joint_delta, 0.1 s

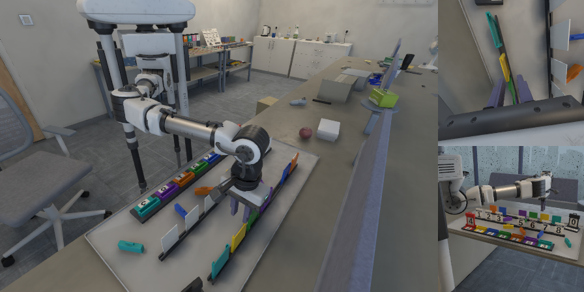R joints 29 95 -93 66 96 -90 -78, 878 43 120, -1 0 -100, -91 -41 1, 26. Torso joints 579. Base. Camera 1147 -172 567, -73 39 -56, 46 89 2

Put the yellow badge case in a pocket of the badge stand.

R483487497453486508470500 B500500500
